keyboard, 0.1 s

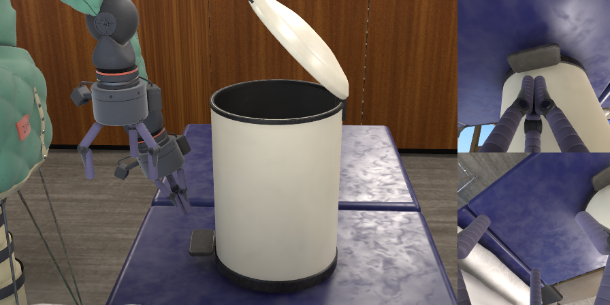R -175 414 925, 0 100 0, 9 0 100, 102. L -104 586 1123, 35 94 -1, -20 8 98, 2. Camera 705, -1 38 92, 100 3 0

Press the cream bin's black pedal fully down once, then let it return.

L> a11 r13 z40
